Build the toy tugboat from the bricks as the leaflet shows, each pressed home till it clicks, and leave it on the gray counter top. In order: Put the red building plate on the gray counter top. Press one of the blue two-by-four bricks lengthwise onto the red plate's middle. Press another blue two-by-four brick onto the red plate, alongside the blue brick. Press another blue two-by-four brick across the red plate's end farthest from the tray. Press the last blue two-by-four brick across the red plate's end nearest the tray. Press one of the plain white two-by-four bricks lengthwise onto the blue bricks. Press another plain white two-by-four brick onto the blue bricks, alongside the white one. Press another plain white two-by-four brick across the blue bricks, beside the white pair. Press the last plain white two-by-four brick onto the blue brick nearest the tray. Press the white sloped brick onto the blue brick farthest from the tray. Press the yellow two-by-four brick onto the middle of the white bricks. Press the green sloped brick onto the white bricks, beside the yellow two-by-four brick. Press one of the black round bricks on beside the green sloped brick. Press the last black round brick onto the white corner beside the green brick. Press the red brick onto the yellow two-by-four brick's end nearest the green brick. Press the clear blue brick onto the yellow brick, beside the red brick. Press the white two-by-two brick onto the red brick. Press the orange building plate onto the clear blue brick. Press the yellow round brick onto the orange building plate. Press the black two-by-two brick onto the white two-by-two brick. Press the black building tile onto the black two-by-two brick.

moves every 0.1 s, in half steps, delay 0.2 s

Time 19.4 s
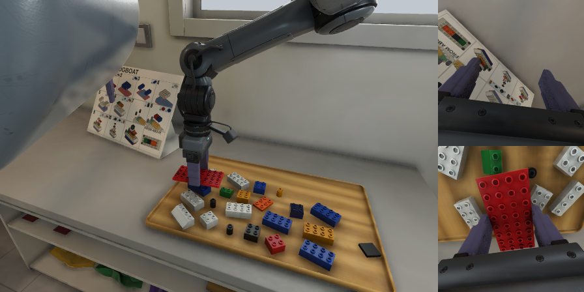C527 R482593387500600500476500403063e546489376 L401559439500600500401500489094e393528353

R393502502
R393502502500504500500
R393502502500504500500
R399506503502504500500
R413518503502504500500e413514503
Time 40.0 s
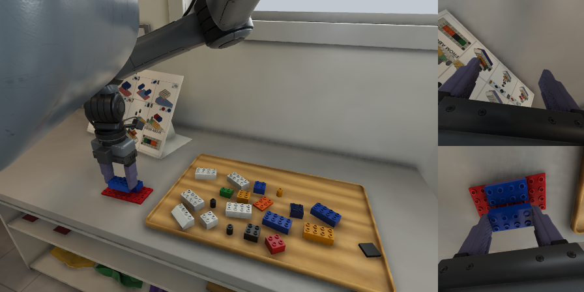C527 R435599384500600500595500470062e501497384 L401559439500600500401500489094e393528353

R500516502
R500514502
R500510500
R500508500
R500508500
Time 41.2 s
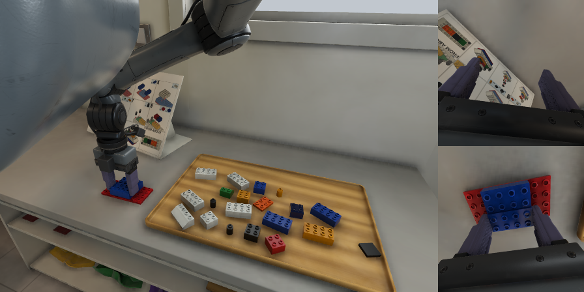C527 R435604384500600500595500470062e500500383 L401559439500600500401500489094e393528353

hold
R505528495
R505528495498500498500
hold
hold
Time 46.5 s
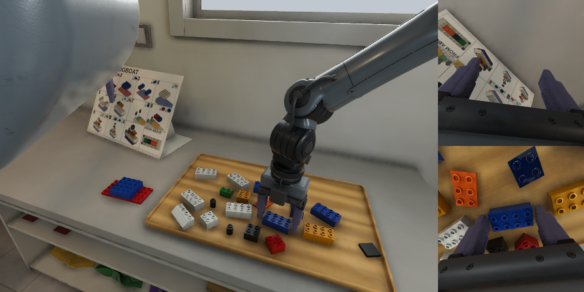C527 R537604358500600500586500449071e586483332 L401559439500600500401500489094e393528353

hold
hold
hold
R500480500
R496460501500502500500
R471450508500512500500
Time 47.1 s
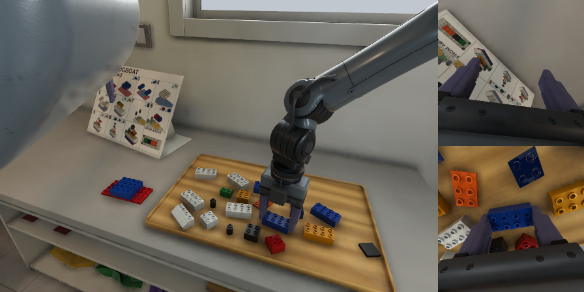C527 R537602358500600500586500449062e586483331 L401559439500600500401500489094e393528353

R437452518500522500500
R414468527498528500500e463506586
R405486532498532500500
R401496532500534498500
R399500530500536500500
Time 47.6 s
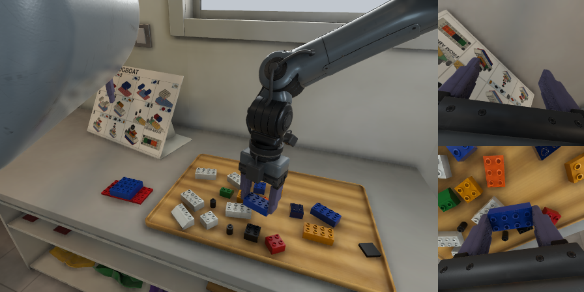C527 R517592364500600500572500430062e580483345 L401559439500600500401500489094e393527353

R399498530500536500500
R401498532500534500500e417518584
R399498532500534500500e410516577
R401498532500536500500e409518565
R401498530500536500500e410518555
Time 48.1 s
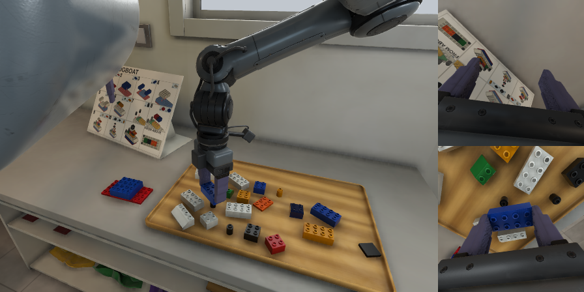C527 R492592371500600500548500412062e557489369 L401559439500600500401500489094e393528353

R401498532500534500500e409518547
R399498532500534500500e408518539
R401498532502534500500e407514533
R401500530502534500500e403500530
R401498530500534500500e398490527
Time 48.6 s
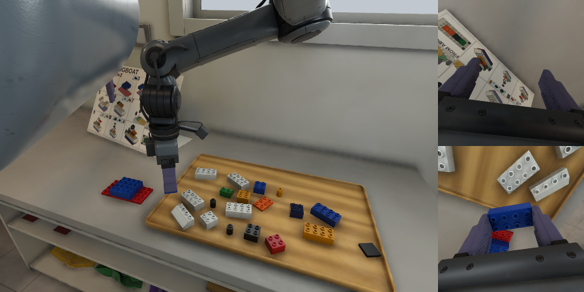C527 R464591380501600500517500401062e531494381 L401559439500600500401500489094e393528353

R401498532500534502500e403496518
R403498532500534502500
R410500527500532500500
R418504524502528500500
R431512521502522500500
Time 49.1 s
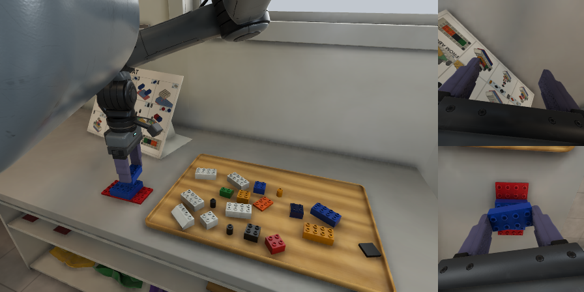C527 R435591388500600499482500402062e505494385 L401559439500600500401500489094e393528353

R447520517500518500500
R466522510500512500500
R485524506502506500500
R496516503
hold
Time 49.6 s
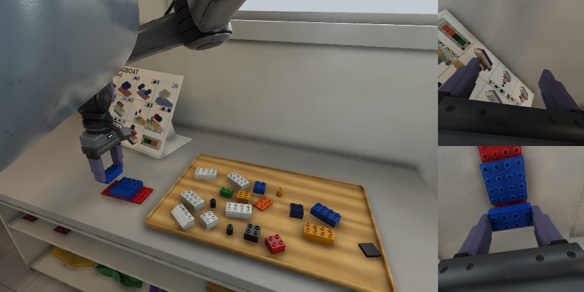C527 R425597391500600500470500405062e491499382 L401559439500600500401500489094e393528353

R500500500
hold
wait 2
R500504500
R500510500
R500514500
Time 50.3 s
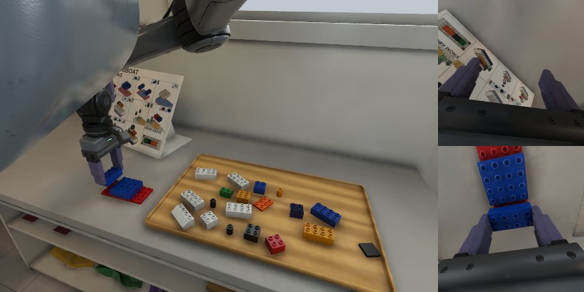C527 R425597391500600500470500405062e491499382 L401559439500600500401500489094e393528353

R502516500
R502516500
R500516500
R498514500
R500510500
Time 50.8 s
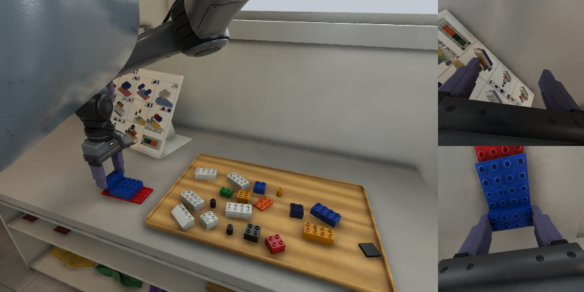C527 R425601391500600500470500405062e490501381 L401559439500600500401500489094e393528353

R500508500
R500506500
R500506498
hold
R500506498
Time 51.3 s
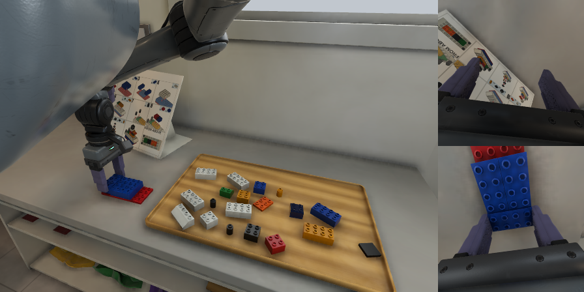C527 R425603391500600500470500405062e490502380 L401559439500600500401500489094e393528353

hold
hold
R502520496
R505532495
R505530495
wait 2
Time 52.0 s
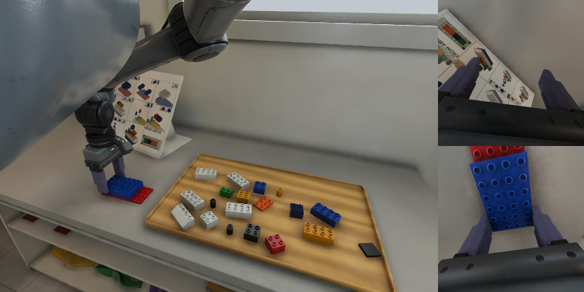C527 R425604391500600500470500405062e490503380 L401559440500600500401500489094e393528353

hold
R502514496e496500499
R502504500498500500510
R500502500498500500507
hold
R500502500
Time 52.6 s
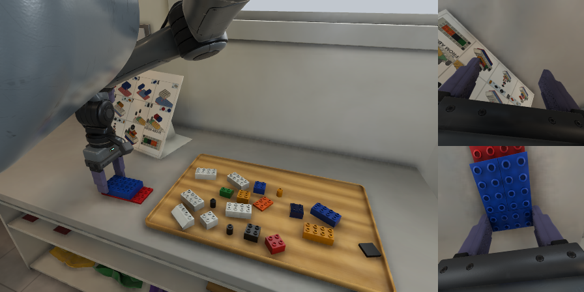C527 R425604391500600500470500404062e489502380 L401559439500600500401500489094e393528353

hold
hold
hold
hold
R502480500
R508460499
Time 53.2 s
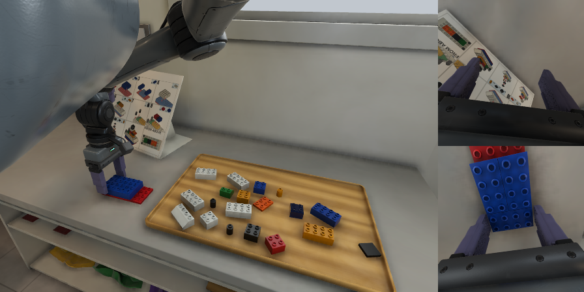C527 R425605391500600499470500404069e489502380 L401559439500600500401500489094e393528353

R537454495502492500500
R570460487500486500500
R593472482500482500500
R599488480500480500500e596478506
R602498479498478500500
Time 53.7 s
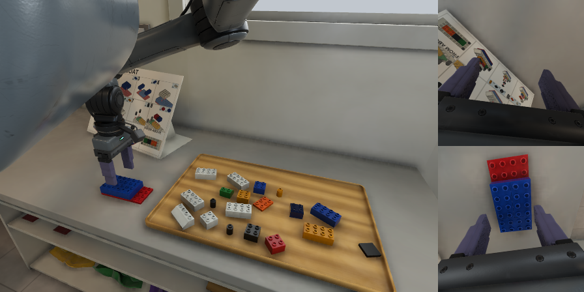C527 R439594389500600500479500402069e506497384 L401559439500600500401500489094e393528353

R603498481498478500500
R603498481500478500500
R602498479500478500500
R602498479498480500500
R601496481498480500500e591476467
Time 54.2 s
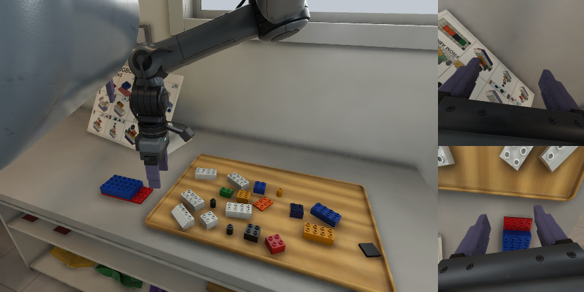C527 R469593383500600500502500400069e533492381 L401559439500600500401500489094e393528353

R603498481500478498500e590474461
R601498481500478500500e589480451
R601498481500480500500e588480443
R603498479500480500503e583480436
R601496481500478500500e582476430
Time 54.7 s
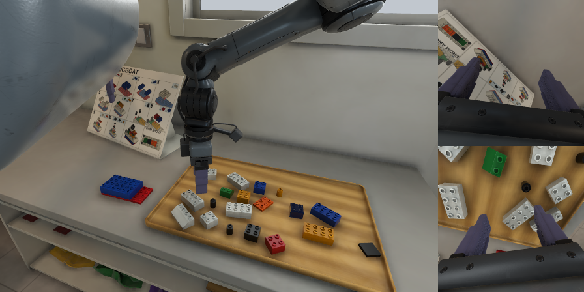C527 R495592379500600500520500402069e558486369 L401559439500600500401500489094e393528353

R603496481500478500500
R603498481500480500500
R601498481500480500500
R602498479500478498500
R602498479500478498500
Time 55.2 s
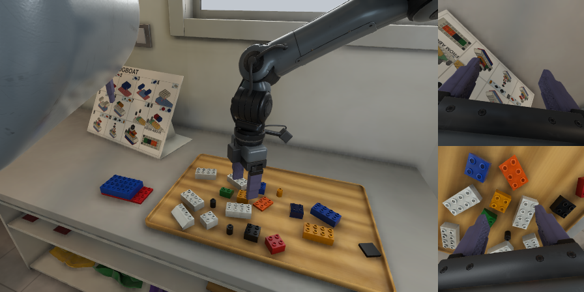C527 R523592374500600500539500408072e579481347 L401559439500600500401500489094e393528353

R601498481500478500500
R603498481500478500500
R599498480500480500500
R595500482500480500500
R587506485500480500500
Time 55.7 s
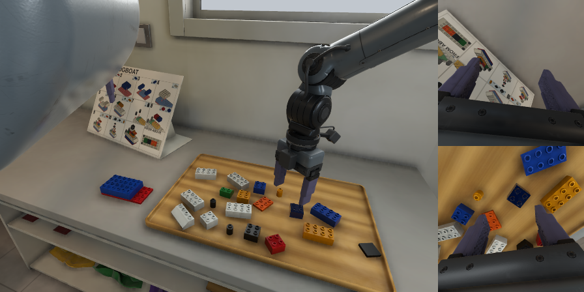C527 R551591368500600500557500418072e589477322 L401559439500600500401500489094e393528353

R574514485500484498500
R552524490500490498500
R529530494500494500500
R510520497
R502506500
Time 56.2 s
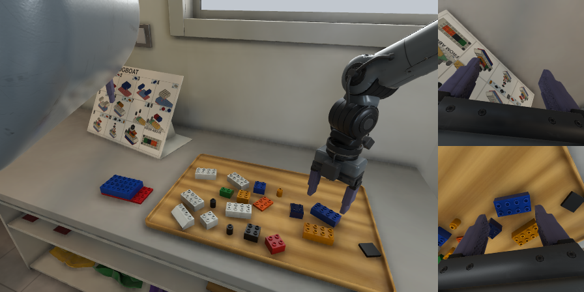C527 R569596365500600500567500426072e591477315 L401559439500600500401500489094e393528353

hold
hold
R500516500
R500530500
R498534500
R500528500
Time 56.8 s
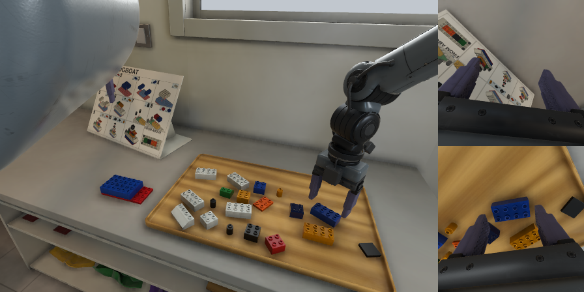C527 R569599365500600500567500426072e590477317 L401559439500600500401500489094e393528353

R500516500
hold
hold
R500500500500500500477
hold
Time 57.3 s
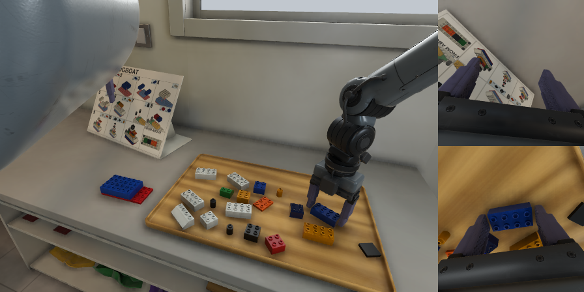C527 R569604365500600500567500426072e590478320 L401559439500600500401500489094e393528353

hold
hold
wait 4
R498480500
R492458501500502500500
R463452507500510500500
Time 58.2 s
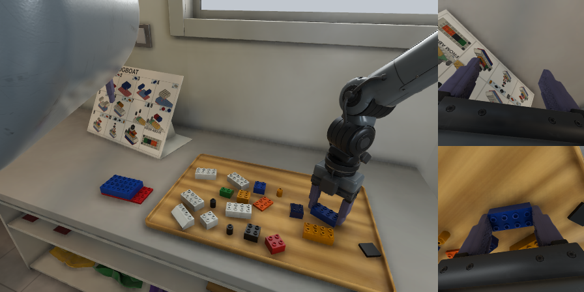C527 R569603365500600500567500426062e590478319 L401559439500600500401500489094e393528353

R428458513500518500500
R405474516498522500500
R397488517498526500500
R395496519500526500500
R393498519500526500500e471512587
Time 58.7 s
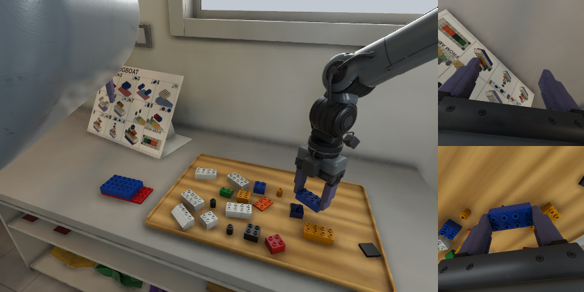C527 R549593368500600500553500415062e589478325 L401559439500600500401500489094e393528353

R393498517500526500500e462510594
R395496519500526500500
R395498517500526502500
R395498517500526502500
R393498519500528500500
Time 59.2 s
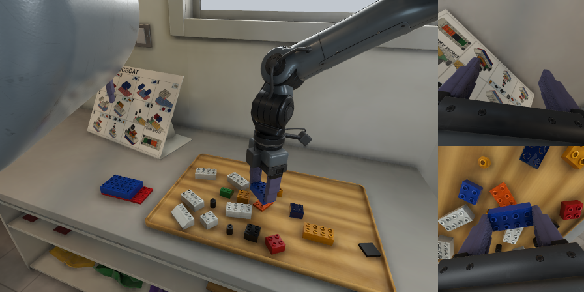C527 R520592373500600500531500405062e577483349 L401559439500600500401500489094e393528353

R393498519500528500500e418518586
R395496519500526500500
R395496519500526500500
R395498517500526500500
R395498519500526500500
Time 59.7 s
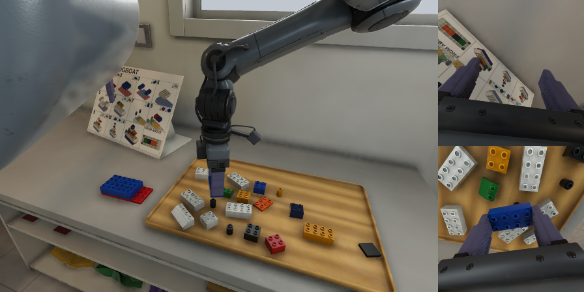C527 R491591378500600500507500400062e555488371 L401559439500600500401500489094e393528353

R395498519500526500500
R395498517500526500500e402512540
R403500516500524500500e407510531
R411502515502522500500e417510522
R426510513500520502500
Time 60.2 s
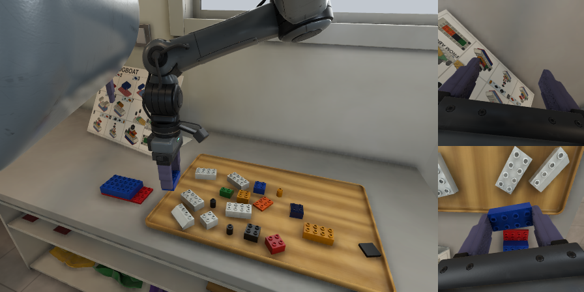C527 R465591382501600500484500401062e529493382 L401559439500600500401500489094e393528353

R440518511500516502500
R463524507
R481524504502504500500
R496516499
R500506500500500500500
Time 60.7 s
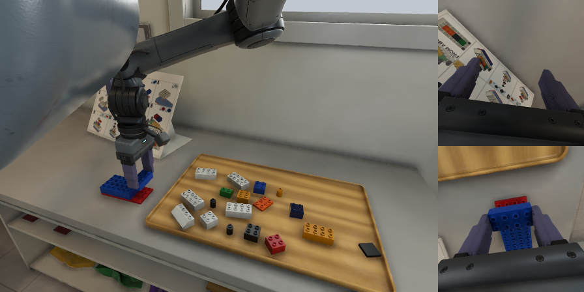C527 R448596384500600500470500404062e515498383 L401559439500600500401500489094e393528353

hold
hold
R500504500
R500510500
R500514500
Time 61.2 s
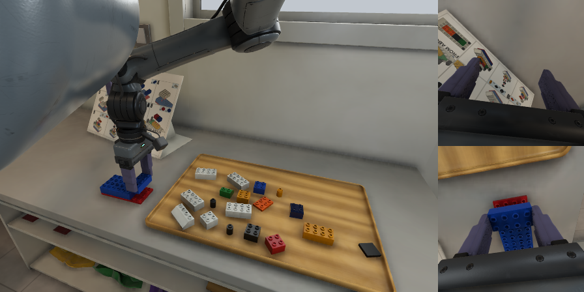C527 R448597384500600500470500405062e515499383 L401559439500600500401500489094e393528353

R500516500
R500516498
R500516498
R500514500
R500510502
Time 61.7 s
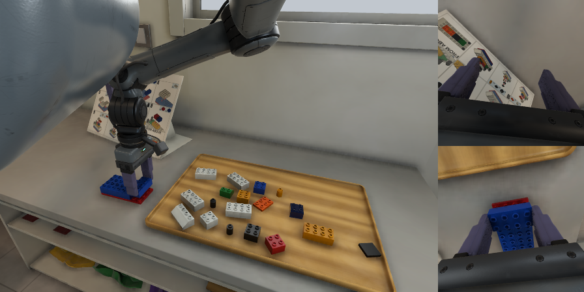C527 R448601384500600500470500404062e514501382 L401559439500600500401500489094e393528353

R500508500
R500506500
R500506500
R500506500
hold
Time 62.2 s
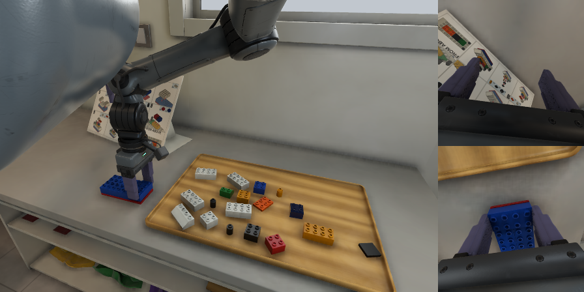C527 R448603384500600500470500404062e514502382 L401559439500600500401500489094e393528353

hold
R502520496
R505530495
R505528495
hold
hold
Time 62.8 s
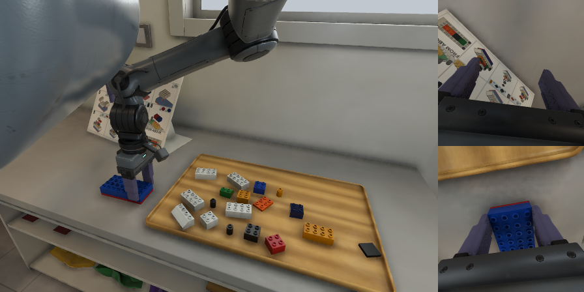C527 R448604384500600500470500404062e514503382 L401559440500600500401500489094e393527353

hold
R502514496
R500504500500500500510
R500500500500500500507
hold
hold
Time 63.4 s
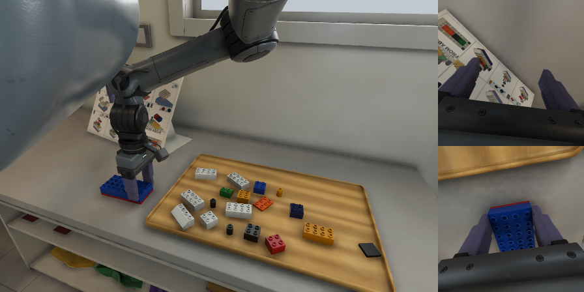C527 R448604384500600500470500404062e514503382 L401559439500600500401500489094e393528353

hold
hold
hold
hold
R502480500
R508460497500500500496
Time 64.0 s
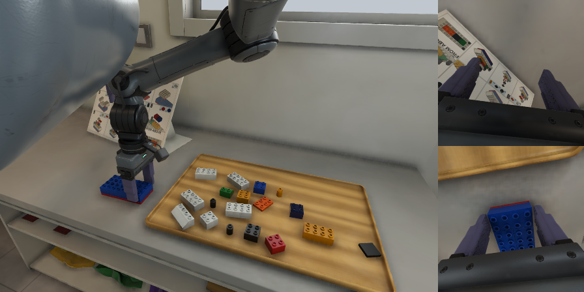C527 R448604384500600500470500404070e514503382 L401559439500600500401500489094e393528353

R539452491500498500500e542466505
R575458481500494498491
R596472476498492500500
R601486470498492500495
R603492471500492500500
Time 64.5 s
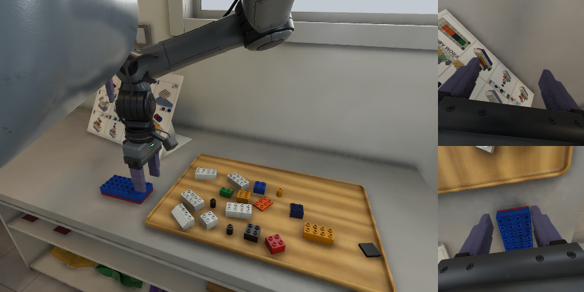C527 R462594381500600500474500403061e529495381 L401559439500600500401500489094e393528353

R602494473500492500495
R604496473500492500500e595478452
R602496473500492500495e589472447
R600494472500492500500
R596496474498492500496
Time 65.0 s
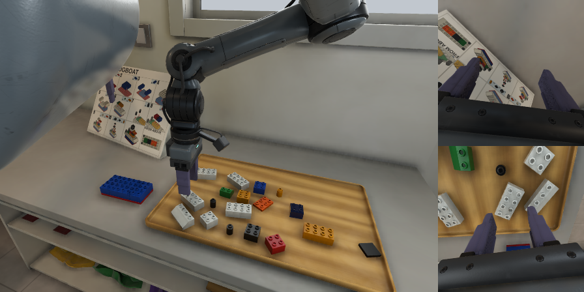C527 R488592374500600500481500402046e557490369 L401559439500600500401500489094e393528353

R590504475498494500500
R577512480500494500500
R554524485
R531530492500498498500
R512520498
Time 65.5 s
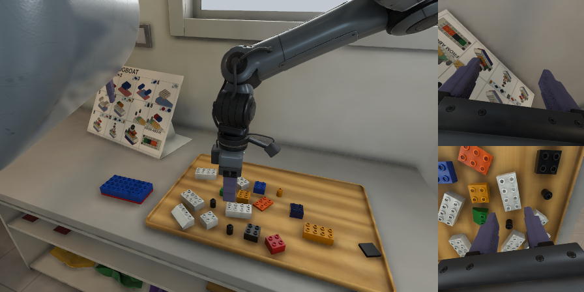C527 R513594368500600500487500401042e575487352 L401559439500600500401500489094e393528353

hold
hold
hold
R498516500
R500532500
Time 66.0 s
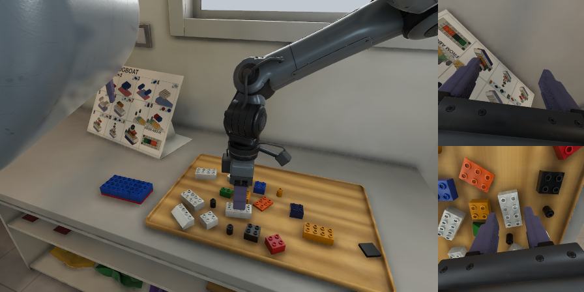C527 R514597367500600500488500401042e575487351 L401559439500600500401500489094e393528353

R500534500
R500528500
R500516500
hold
hold
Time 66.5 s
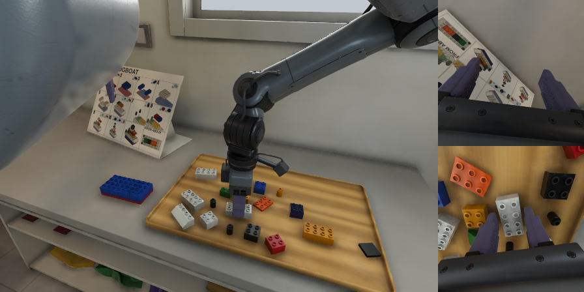C527 R514604367500600500488500401042e573491352 L401559439500600500401500489094e393528353

R500500500500500500476
hold
hold
hold
hold
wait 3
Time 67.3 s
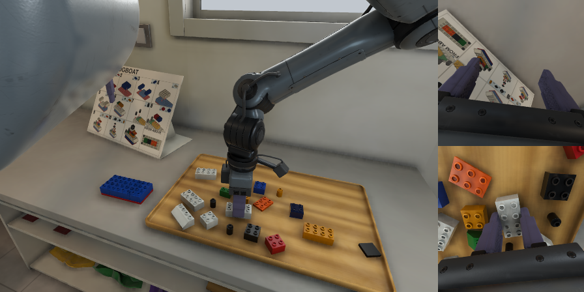C527 R514604367501600500488500401030e573491352 L401559439500600500401500489094e393528353

R500478500
R492456503e506476503
R462450513500502500500
R428454525500504500500
R407466531500506500500
R399480533500508500500
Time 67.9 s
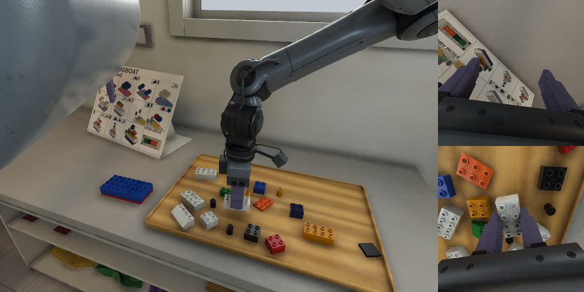C527 R506594370500600500486500401030e570488358 L401559439500600500401500489094e393528353

R397488533500508500500e410508575
R395488533500508500500
R397488535500506500500
R397490535500506502500
R397490533500508500500e402502542
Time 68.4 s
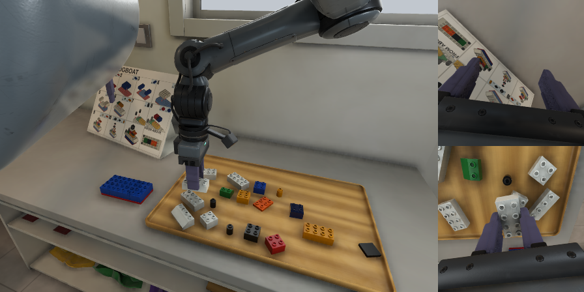C527 R478590379500600500479500402030e545491376 L401559439500600500401500489094e393528353

R399490533500508500500e394480541
R403492532500506500500e401480532
R413494531502506500500e413494519
R424504525e428508509
R439510520500504502500e439510504
